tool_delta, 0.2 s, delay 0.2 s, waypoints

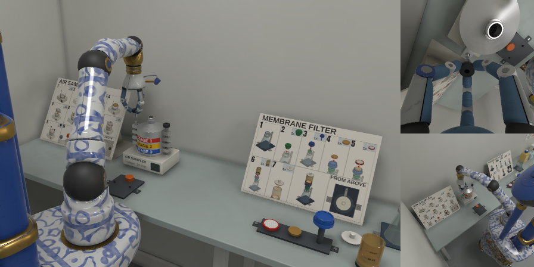R -242 497 1392, 0 100 0, -36 0 -93, 22, tips 0 -20 145, 17 10 145, -15 9 145. Base. Camera 724, 2 39 92, 100 -4 0

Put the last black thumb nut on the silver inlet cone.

R500500503500500500485t500510495i487493492m513492492 B500501500
